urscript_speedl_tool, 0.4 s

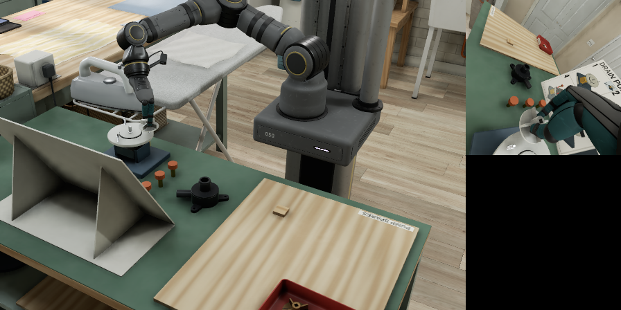R -212 670 1225, 0 100 0, 27 0 -96, 3, tips 13 28 104, 13 51 106, 6 37 53. Base. Camera 811, 0 53 85, 100 -1 0

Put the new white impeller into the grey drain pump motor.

speedl(in_tool([-0.002, -0.002, 0.001, 0.00, 0.00, 0.00]), a=5)
rq_move(255)
set_thumb([0.000, 0.000, 0.000])
set_index([0.000, 0.000, 0.000])
set_middle([0.000, 0.000, 0.000])
set_base([-0.004, -0.163, -0.004])
